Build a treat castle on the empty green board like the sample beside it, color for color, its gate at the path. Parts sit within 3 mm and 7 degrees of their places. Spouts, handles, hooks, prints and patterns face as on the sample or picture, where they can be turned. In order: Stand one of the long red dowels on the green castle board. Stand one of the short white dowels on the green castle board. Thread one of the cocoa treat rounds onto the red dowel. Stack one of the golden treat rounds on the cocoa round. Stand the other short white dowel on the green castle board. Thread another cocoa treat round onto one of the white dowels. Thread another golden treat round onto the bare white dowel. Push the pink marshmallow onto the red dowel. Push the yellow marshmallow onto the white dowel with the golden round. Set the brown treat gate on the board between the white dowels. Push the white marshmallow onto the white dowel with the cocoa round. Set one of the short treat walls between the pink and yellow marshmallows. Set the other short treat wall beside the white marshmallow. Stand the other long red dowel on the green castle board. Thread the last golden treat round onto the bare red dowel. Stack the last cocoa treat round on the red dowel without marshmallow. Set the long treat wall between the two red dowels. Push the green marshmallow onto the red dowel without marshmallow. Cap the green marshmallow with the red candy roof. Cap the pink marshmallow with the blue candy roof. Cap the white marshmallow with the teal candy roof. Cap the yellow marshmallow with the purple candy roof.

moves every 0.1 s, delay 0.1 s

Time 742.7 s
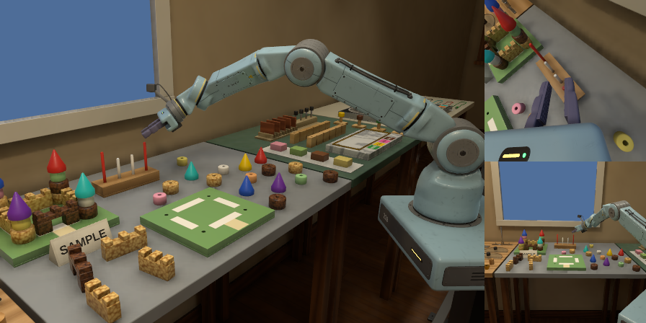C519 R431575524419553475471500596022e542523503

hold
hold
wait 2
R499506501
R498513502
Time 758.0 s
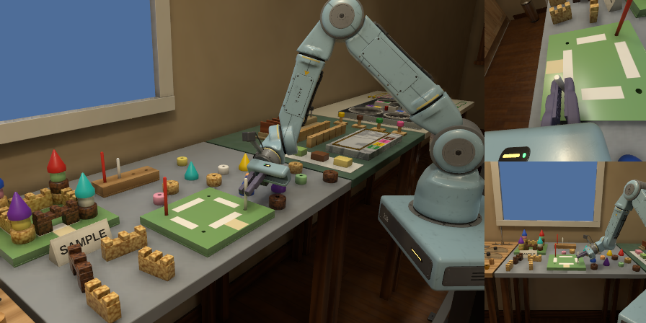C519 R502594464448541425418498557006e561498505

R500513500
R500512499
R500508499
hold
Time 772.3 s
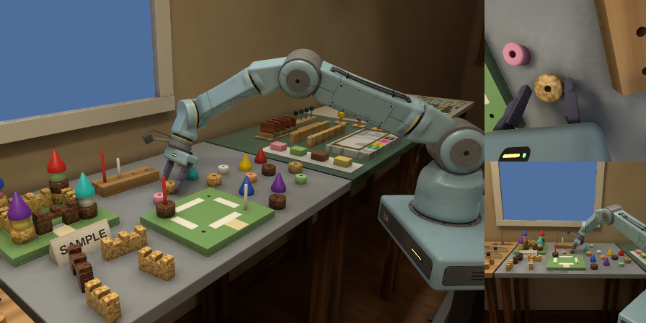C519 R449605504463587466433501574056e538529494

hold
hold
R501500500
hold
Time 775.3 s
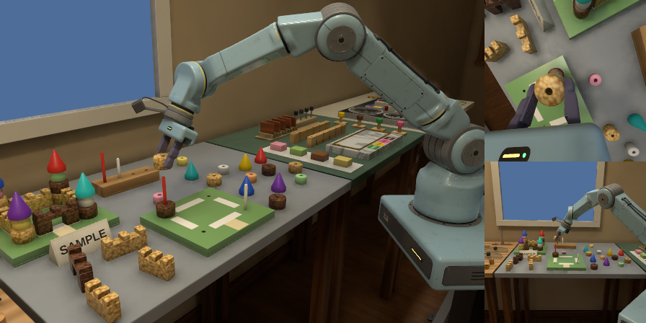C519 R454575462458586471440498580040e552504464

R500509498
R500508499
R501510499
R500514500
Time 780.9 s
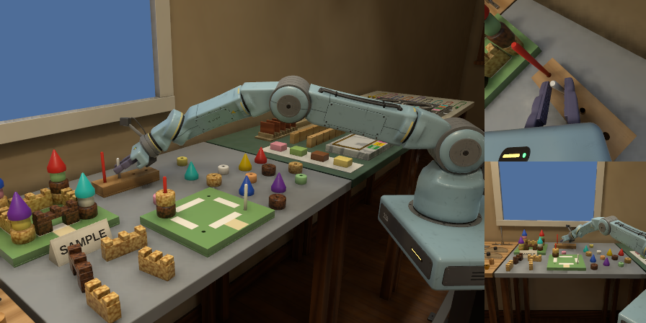C519 R415595508417553482479500598022e533544496

hold
hold
hold
hold
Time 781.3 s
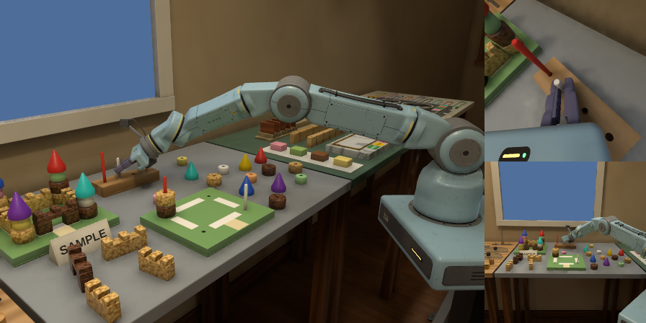C519 R415596507417553482479500598006e533544496

hold
R500493499
R500485499
R501479499
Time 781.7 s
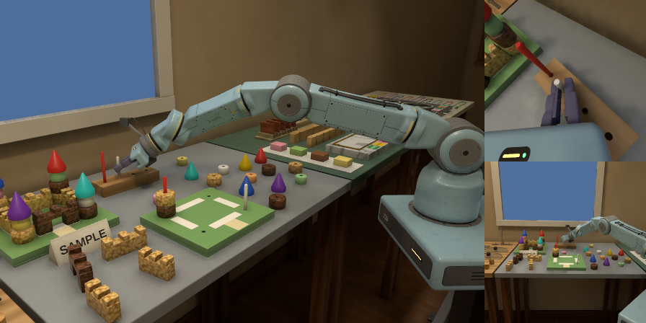C519 R415594507417553482479500598006e533543495

R504477497500499500500
R512474487500496500500
R521473476500492500500
R529476467500488500500
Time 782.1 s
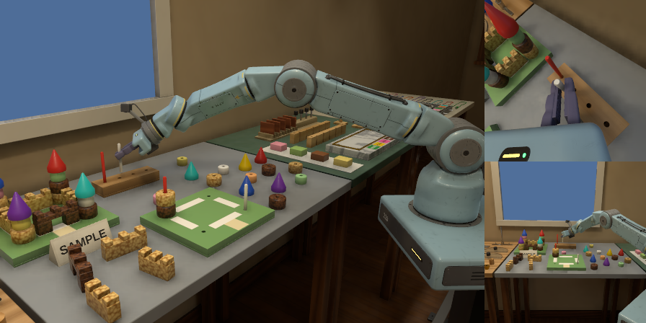C519 R420582502418553477473500596006e537529494

R534480462500485500500
R537482459501485500500
R538483457501484500500
R538484458500484499500
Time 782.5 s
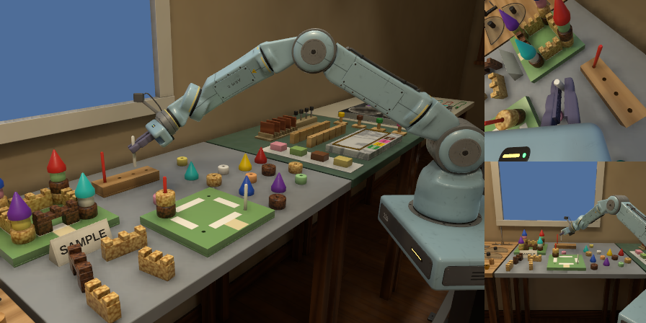C519 R434574487423553463456499590006e544515493

R539484459500484499500
R539483459500485500500
R538484459500485500500
R537487460501485500500
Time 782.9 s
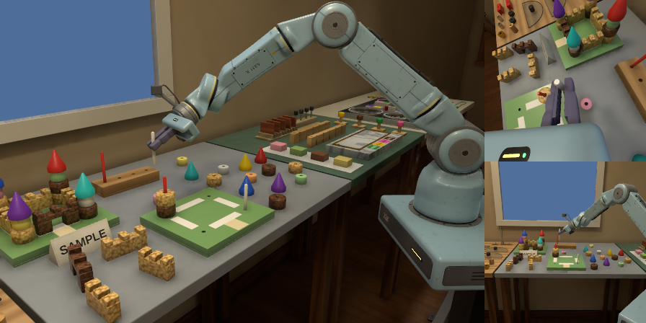C519 R450567469434553447437498577006e554501491

R536490462501485500500
R531501468500487500500
R524515474500490499500
R518533481500493499500
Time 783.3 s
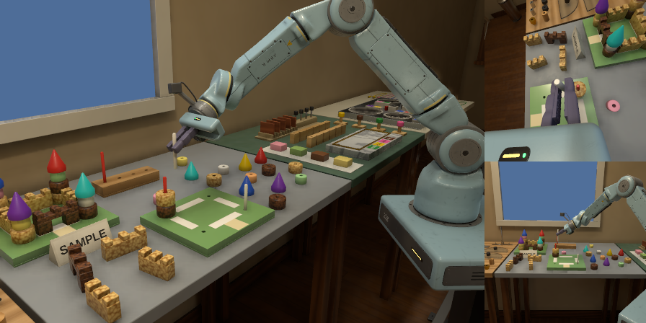C519 R465565454445553435423497563006e561493489

R513544486500495500500
R507543493500497500500
R503534497500498500500
R501522499
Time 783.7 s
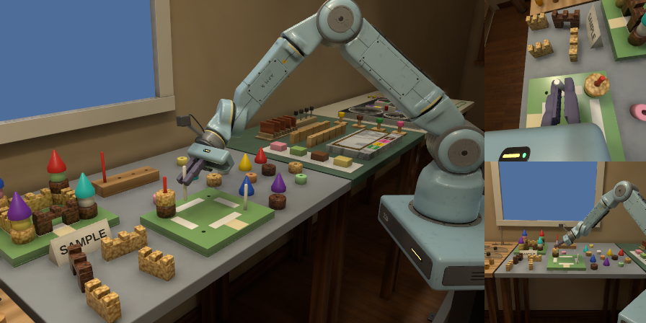C519 R469584449450554432418498558006e554501492

R500512500
R500504500
hold
hold
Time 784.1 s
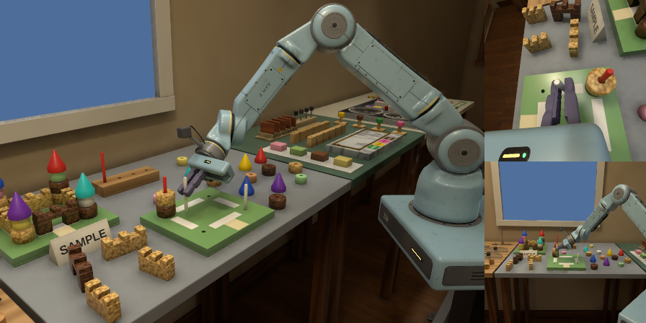C519 R469587449450554432418498558006e553503492

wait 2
R504500496
R509501491e503497501
R514501484
R518502480
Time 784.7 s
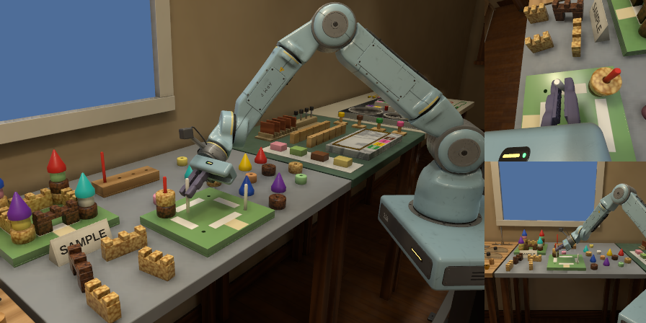C519 R471588447450554432418498558006e553502492

R520504478
R518507481
R511509488
R505509495
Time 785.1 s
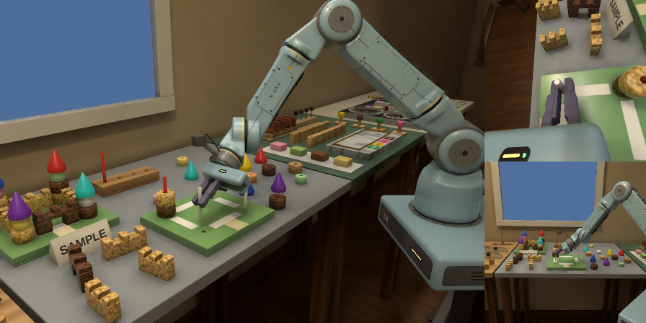C519 R479589438450554432418497558006e555500489

R501508499
R500507499
R499509499
R499511499
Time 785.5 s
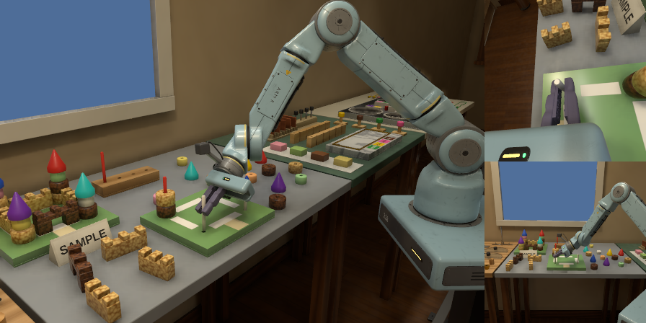C519 R480593437450554432418498558006e553501489

R500512500
R500513500
R499512500501500499500
R499509499
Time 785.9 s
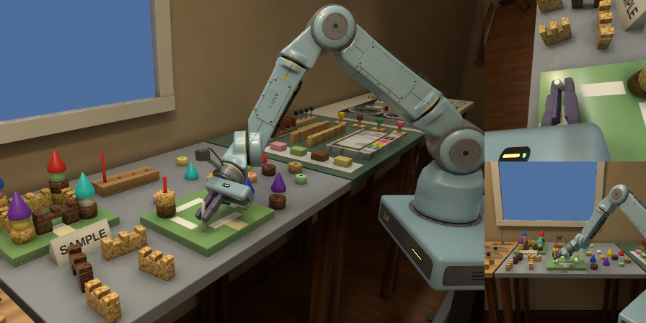C519 R480597436450553431418498558006e551504489

hold
R500508500
hold
hold
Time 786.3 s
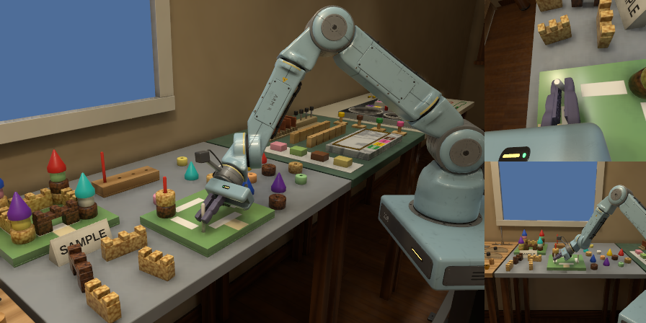C519 R480597436450553431418498558006e551504489

R500504500
R500501500501500499516
hold
hold
hold
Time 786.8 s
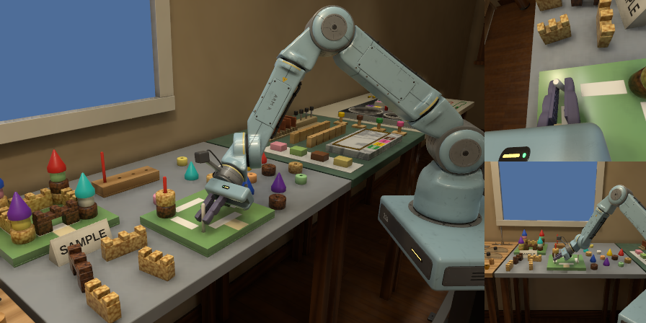C519 R480597436450553432418498558015e551504488

hold
R499498501
R497496502
R497491502
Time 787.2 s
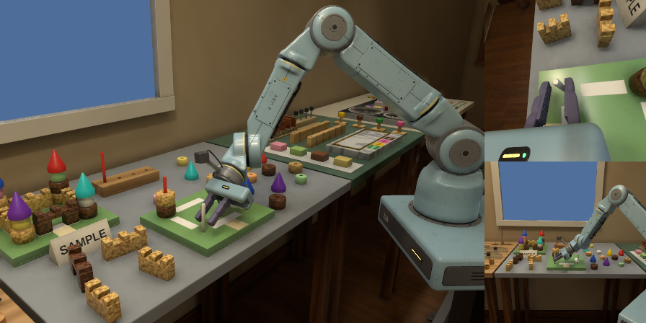C519 R480597437450554432418498558022e551504489

R499486501
R501478501
R502474502501500499500
R508478509504498498500
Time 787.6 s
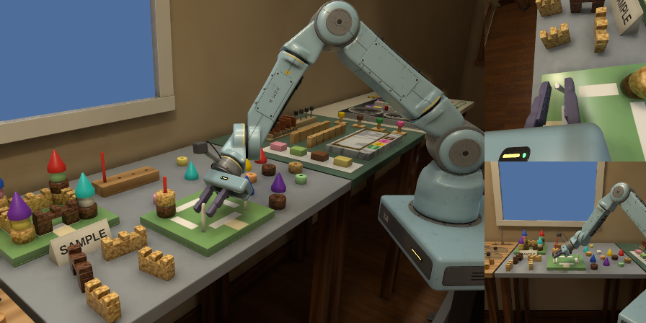C519 R479589437450554432418498558022e556498488

R515484517506496496533
R524493528509494493500
R531499535512493492500
R535503539513493491500
